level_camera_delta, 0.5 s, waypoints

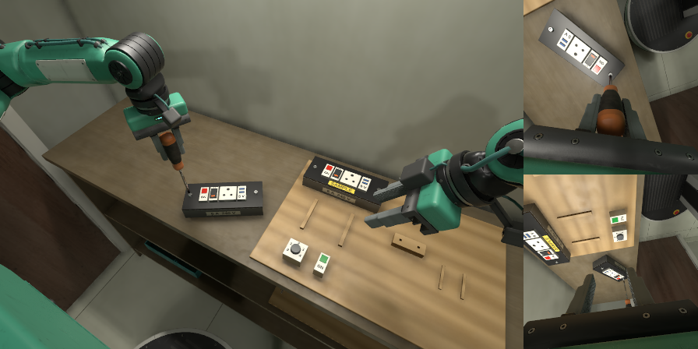R 176 391 258, -49 83 27, -49 -1 -87, 46. L -218 424 445, 0 100 0, -88 0 -48, 29. Base. Camera 635, -3 76 65, 100 4 0

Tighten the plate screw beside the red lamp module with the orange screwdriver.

R500500500 L501500499500378501490 B500500500
